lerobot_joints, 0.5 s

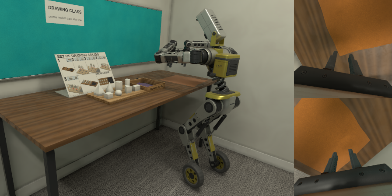R joints 104 31 -96 98 91 -89 -10, 479 -117 148, 19 -7 -98, 95 -23 20, 34. L joints 81 23 -66 94 74 -103 -38, 488 66 147, 20 -7 -98, -95 23 -21, 34. Torso joints 330. Base. Camera -960 1398 437, 76 -57 -31, -59 -81 5
{"right_j1.pos": 104.5, "right_j2.pos": 31.1, "right_j3.pos": -95.9, "right_j4.pos": 98.2, "right_j5.pos": 91.1, "right_j6.pos": -89.2, "right_j7.pos": -9.9, "right_grip.pos": 31, "left_j1.pos": 81.3, "left_j2.pos": 23.1, "left_j3.pos": -65.8, "left_j4.pos": 94.4, "left_j5.pos": 73.9, "left_j6.pos": -103.2, "left_j7.pos": -38.3, "left_grip.pos": 31, "t1.pos": 330.5, "forward.pos": 0.0, "left.pos": 0.0, "turn_left.pos": 0.0}

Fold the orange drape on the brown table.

{"right_j1.pos": 101.8, "right_j2.pos": 43.3, "right_j3.pos": -97.2, "right_j4.pos": 97.7, "right_j5.pos": 94.1, "right_j6.pos": -87.5, "right_j7.pos": -41.1, "right_grip.pos": 37, "left_j1.pos": 85.7, "left_j2.pos": 25.9, "left_j3.pos": -76.0, "left_j4.pos": 104.0, "left_j5.pos": 84.5, "left_j6.pos": -100.6, "left_j7.pos": -8.5, "left_grip.pos": 36, "t1.pos": 332.0, "forward.pos": -0.2, "left.pos": 0.0, "turn_left.pos": 0.0}
